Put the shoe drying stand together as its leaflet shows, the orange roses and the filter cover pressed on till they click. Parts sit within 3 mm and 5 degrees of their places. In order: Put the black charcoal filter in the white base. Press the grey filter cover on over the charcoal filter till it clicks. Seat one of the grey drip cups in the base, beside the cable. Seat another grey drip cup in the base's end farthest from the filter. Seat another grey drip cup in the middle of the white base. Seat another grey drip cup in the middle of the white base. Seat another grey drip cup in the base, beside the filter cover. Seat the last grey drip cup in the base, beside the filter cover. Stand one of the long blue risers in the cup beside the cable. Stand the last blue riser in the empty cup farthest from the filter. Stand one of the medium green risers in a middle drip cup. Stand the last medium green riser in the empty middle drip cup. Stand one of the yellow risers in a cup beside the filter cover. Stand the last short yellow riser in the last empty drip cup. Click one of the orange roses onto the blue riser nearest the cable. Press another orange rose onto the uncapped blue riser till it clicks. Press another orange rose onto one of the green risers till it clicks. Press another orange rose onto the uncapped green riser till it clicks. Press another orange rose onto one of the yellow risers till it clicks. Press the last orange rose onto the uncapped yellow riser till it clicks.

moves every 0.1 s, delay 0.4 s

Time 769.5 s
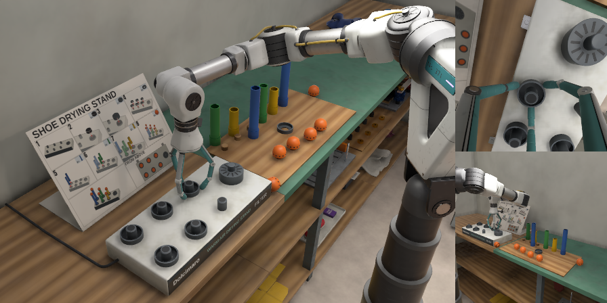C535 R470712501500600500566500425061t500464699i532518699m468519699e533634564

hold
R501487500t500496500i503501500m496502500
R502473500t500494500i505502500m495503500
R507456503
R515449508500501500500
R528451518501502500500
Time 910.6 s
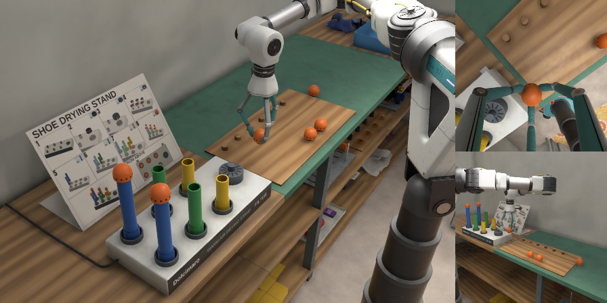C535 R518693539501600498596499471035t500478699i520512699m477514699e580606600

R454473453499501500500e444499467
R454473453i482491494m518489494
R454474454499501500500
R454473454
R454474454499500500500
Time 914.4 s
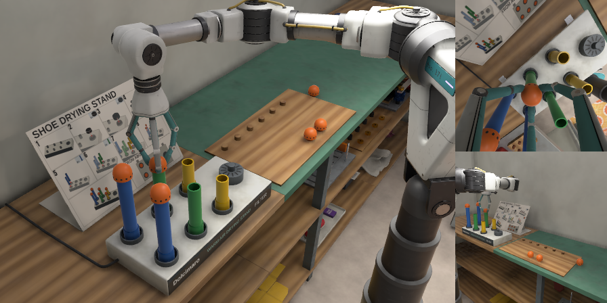C535 R453674479503600495595496469035t500479698i520512699m477514699e516609544

hold
R500501499500500500500t500534487i457475478m543474480
R501501499
hold
hold
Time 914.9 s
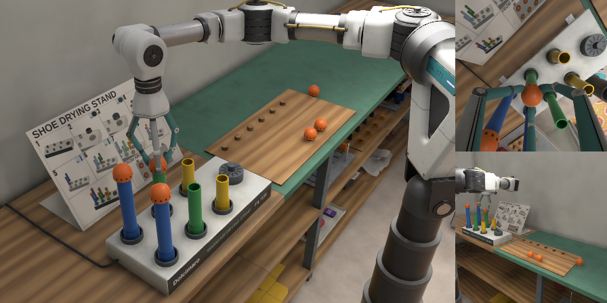C535 R453675479502600495595496469034t500479698i519512699m477514699e515609544

R502502499
hold
R501500499
hold
hold
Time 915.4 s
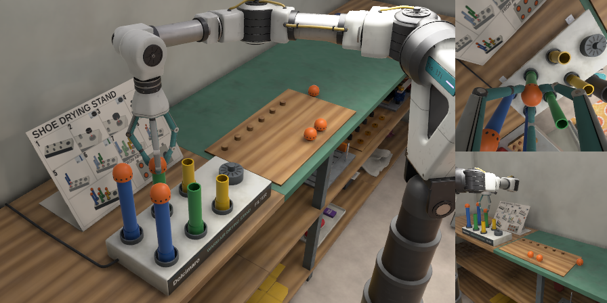C535 R453674479502600495595496469034t500479698i519512699m477514699e516609544

hold
Rt500532488i459475479m542475480
Rt500515495i479487492m521488493
Rt500499500i500500501m500500501
Ri501501500m499500500
Rt500499500i501501500m499501500
Rt500499500i501501499m499501499
Rt500497500i502501500m498501500
Rt500489501i510505500m493504500
Ri509504500m494503500
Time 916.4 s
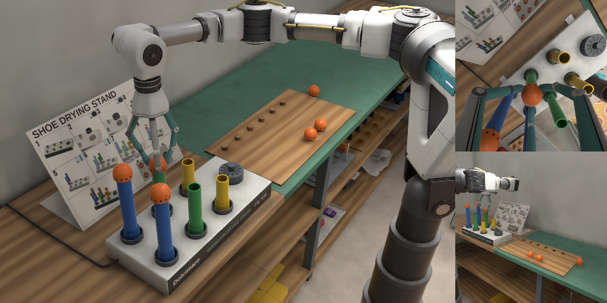C535 R453674479502600495595496469039t500477698i521514699m474516700e516609544

Rm497501500
Rt500497500
Rm501499500
hold
hold
hold
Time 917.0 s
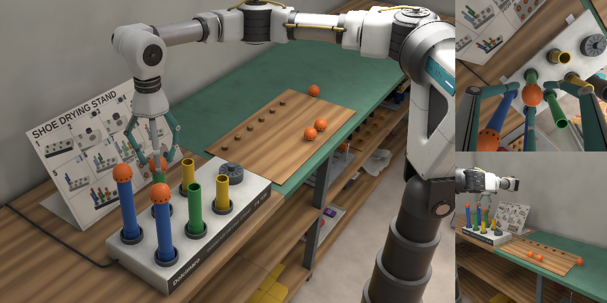C535 R453674479502600494595496469058t500465699i531518699m469518700e516609544

hold
R502500499501500500500
R503500499
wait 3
R502488500t500496501i503502501m497502500
R502474500t500492501i507504501m493504500
R504457502500501500500t500493500i506503500
R509450505m496502500
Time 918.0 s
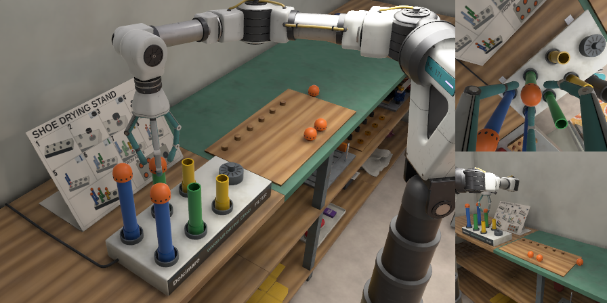C535 R453674479502600495595496469059t500465699i531518699m469518700e516609544

R519459515500502500500
R530475525501503500500
R540495537501505499500
R547509543501506499500
R551517547501506499500
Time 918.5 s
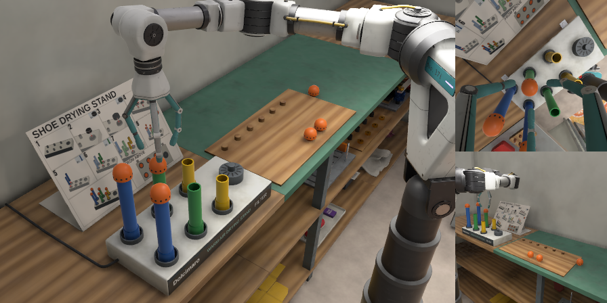C535 R455660481502600495595497468073t500457699i537522699m463522700e516602546

R552520547501506500500
R553520547501506500500
R552520547500507499500
R553520547500507499500
R552520547500507499500
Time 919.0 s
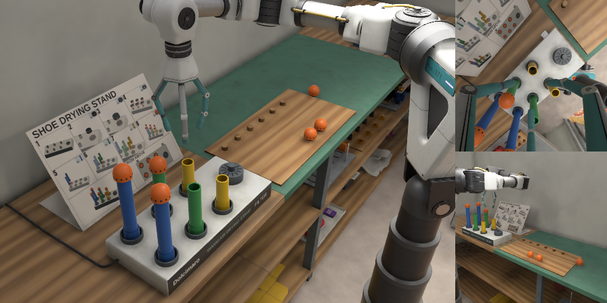C535 R473661498501600496592497461074t500457699i537522699m463522700e529605567

R553520547501506499500
R552520546501506499500
R552520546501506499500
R552521547501506499500
R553520547501506499500
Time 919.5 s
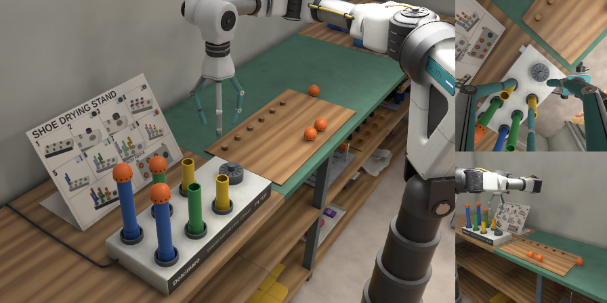C535 R495670517501600496588498452074t500457699i537522699m463522700e551607587

R553520547501506500500
R552520547501507500500
R552520547501507500500e579482514
R552520547501506500500e580482508
R552520546501506500500
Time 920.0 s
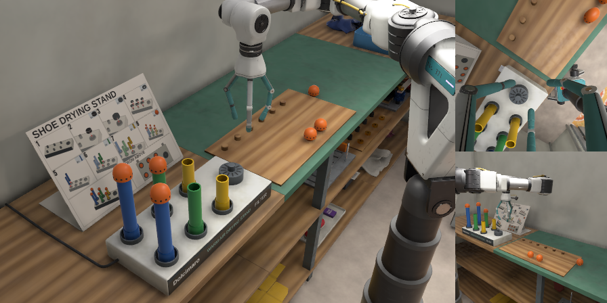C535 R516678537501600497583498445074t500457699i537522699m463522700e579605600

R552520546501506500500
R552520546500507500500
R552520547500507500500
R552520548501507500500e571481483
R552520548501506500500e565483480
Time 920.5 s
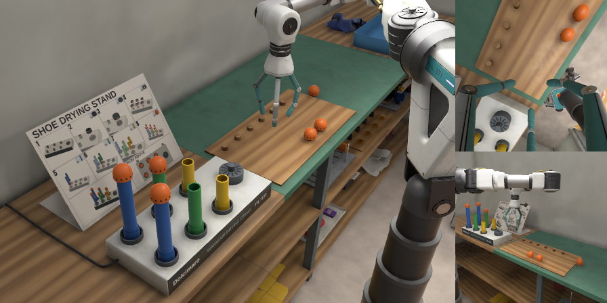C535 R537686556500600499578499437074t500457699i537522699m463522700e611597603

R551522546501506500500e557488478
R545531541501505500500e543492482
R538539534501505500500e527498488
R525542522e510503496
R514537512e496505502
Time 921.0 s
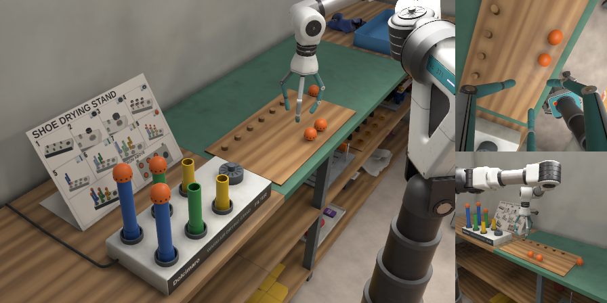C535 R559694575500600499572499431074t500457699i537522699m463522700e639589595

R505526504e493506504
hold
hold
R500501498
hold
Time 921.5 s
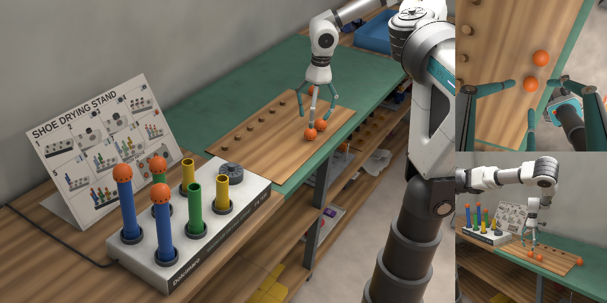C535 R570709585500600499569499427074t500457699i537522699m463522700e645589593

hold
hold
hold
R498500498
hold
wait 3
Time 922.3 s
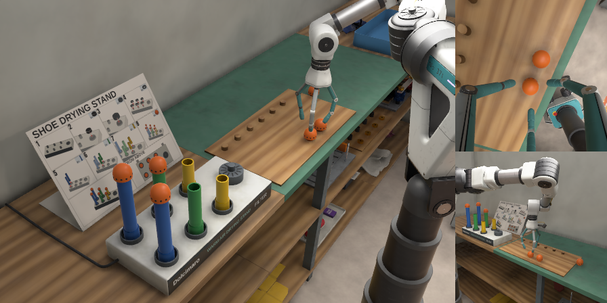C535 R570710585500600500569500427074t500457699i537522699m463522700e644590593

R500508498t500505500i496498500m504497500
R499516498
R499525499t500505500i496498500m504497500
R499528499t500505500i496497500m505498500
R500526499t500505500i496497500m505498500e487510506
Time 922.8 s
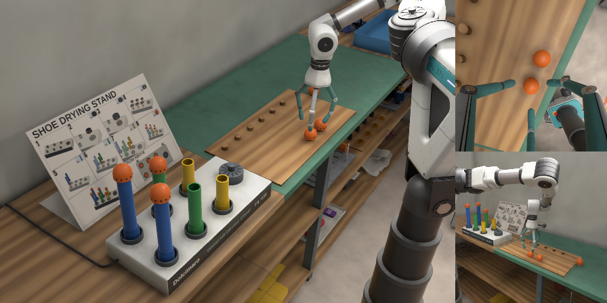C535 R569710585500600500569500427072t500458699i537521699m463521700e644590593

R500520498t500505500i496497500m505498500
R500512499t500505500i496498500m505497500
Rt500505500i495498500m505497500
R500503499t500505500i495498500m505497500
Rt500505500i496498500m505497500
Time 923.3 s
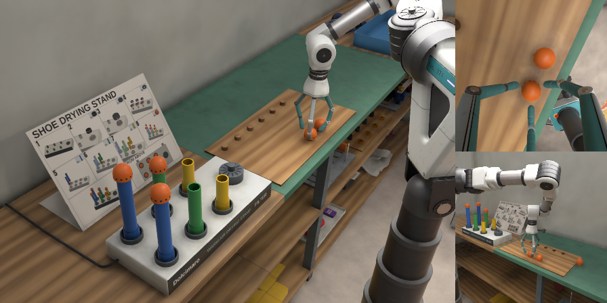C535 R569720585500600500569500427055t500467699i530517699m471517700e639593596

Rt500505500i496497500m505497500
Rt500505500i496497500m505497500
Rt500499500i500499500m500499500
Rt500507498i491495497m509494497
Rt500514495i482490494m519489493
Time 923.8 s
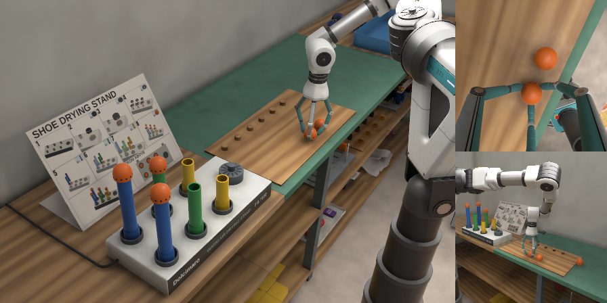C535 R569721585500600500569500427039t500475700i524514700m478513700e638593597

Rt500521493i475486491m525486490
Rt500519494
Rm524485491
Ri476485491
Rt500511497i483490494m516489494
hold
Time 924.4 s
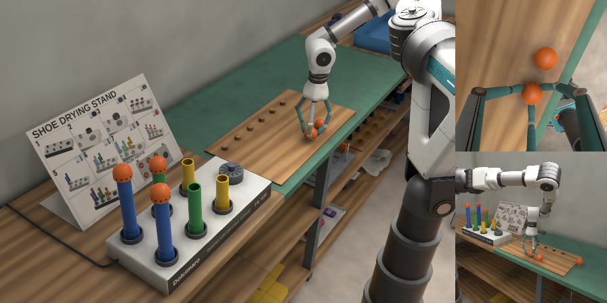C535 R569721585500600500569500427036t500477698i522513699m480513699e638593596

Ri483490495
Rt500512497i484490495m517489494
hold
R500493499
R500481499
R497468494
R490460485e511494495
R481460472500499500500
